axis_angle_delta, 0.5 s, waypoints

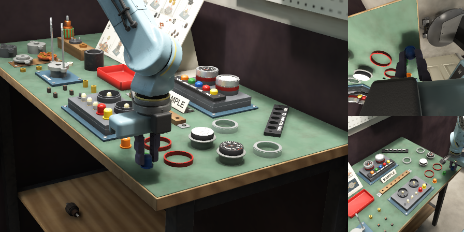R 427 -315 42, 0 0 -100, -100 1 0, 18. Camera -80 -1146 496, 52 78 -36, 84 -55 3

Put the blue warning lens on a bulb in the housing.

position: 2.5 18.2 4.6; gripper: 1.4
